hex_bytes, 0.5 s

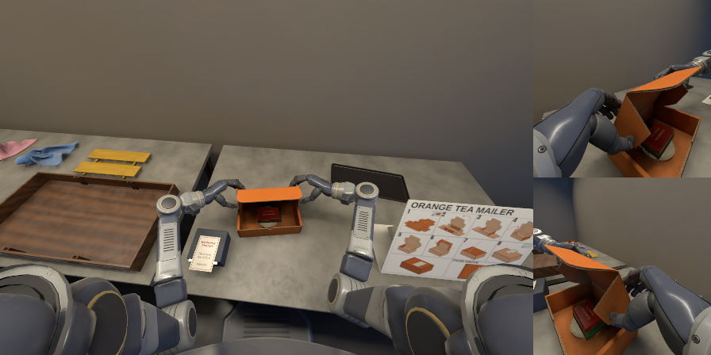R 114 578 377, -72 69 -8, -47 -40 79, 46, tips 16 17 124, 22 79 125, 4 78 125, -13 79 122, -28 81 109. L -104 580 362, 72 70 3, -34 40 -85, 48, tips 15 -16 124, 21 -79 125, 4 -78 125, -13 -78 122, -27 -80 109. Base. Head 0 52. Camera 1524, 0 78 62, 100 0 0

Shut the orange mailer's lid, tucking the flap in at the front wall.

7B36E98D075976971E8587FD7F48067F47F98018008008008008008008008008007C19168D48AE7708E48457FE80580C80C819801800800800800800800800800800800800800800800
